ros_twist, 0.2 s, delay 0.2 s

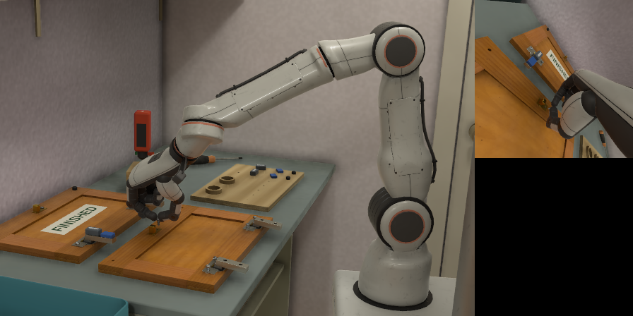R 593 -47 841, -8 -33 -94, 97 -23 0, 0, tips 24 54 154, 27 77 157, 9 62 97, -14 58 87, -30 57 78. Camera 274 1383 1391, 10 -96 -26, -99 -11 3

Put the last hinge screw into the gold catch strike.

twist: {linear: {x: 0.005, y: 0.011, z: -0.006}, angular: {x: 0.00, y: 0.00, z: 0.00}}
gripper: {position: 0.000}
thumb: {thumb_x: 0.000, thumb_y: 0.000, thumb_z: 0.000}
index: {index_x: 0.000, index_y: 0.000, index_z: 0.000}
middle: {middle_x: 0.000, middle_y: 0.000, middle_z: 0.000}
ring: {ring_x: 0.000, ring_y: 0.000, ring_z: 0.000}
little: {little_x: 0.000, little_y: 0.000, little_z: 0.000}
